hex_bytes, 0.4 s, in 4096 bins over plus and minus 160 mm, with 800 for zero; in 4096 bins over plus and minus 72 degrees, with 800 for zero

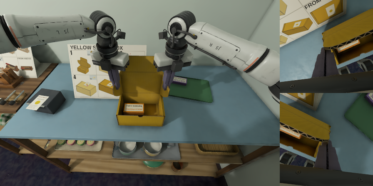R 116 378 406, -1 100 8, 96 -1 27, 2. L -105 379 413, 1 100 8, 94 1 -33, 2. Base. Head 3 46. Camera 560, 0 72 70, 100 0 0

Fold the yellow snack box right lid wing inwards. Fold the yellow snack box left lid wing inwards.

7F774B8117EB8319EFFFF7F78BB810814831612FFF800800800800800
